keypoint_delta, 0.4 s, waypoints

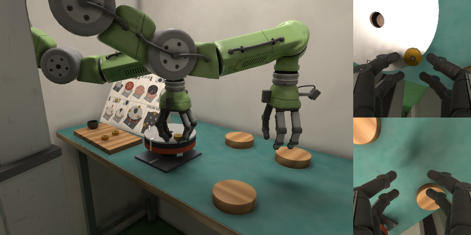R 268 266 628, 0 100 0, 3 0 -100, 49, tips 18 -33 147, 18 33 146, -18 33 147, -18 -32 147. L -8 298 735, -1 100 0, 91 0 -40, 43, tips 19 31 147, 18 -28 147, -18 -21 145, -18 21 145. Base. Camera 406, -1 30 95, 100 2 0

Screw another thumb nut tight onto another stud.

R500500500499499505499500496i500500500m500500500r500500500 L499498501497499502505499498t500498500i500499500m500493501r500508501 B500499500
